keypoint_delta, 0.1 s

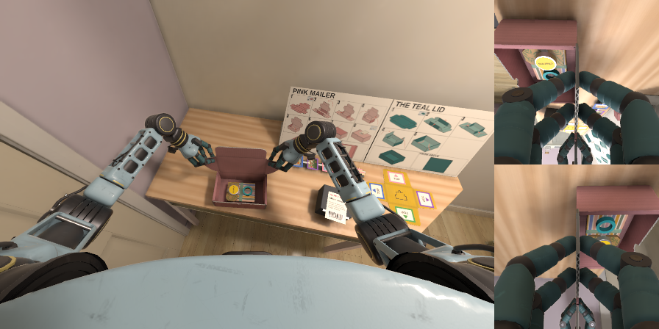R 107 606 355, -50 87 3, -6 0 -100, 0, tips 19 -5 130, 19 8 131, -19 7 131, -19 -6 131. L -151 606 370, 50 87 -3, 6 0 100, 0, tips 19 7 130, 19 -7 130, -19 -7 130, -19 6 131. Base. Head 0 60. Camera 776, 0 87 50, 100 0 0

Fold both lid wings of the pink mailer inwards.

R499500492504499516499499507t500514492i500477487m500479488r500521488 L500500491497500511501499511t500488494i500521488m500520488r500480489 B500500500
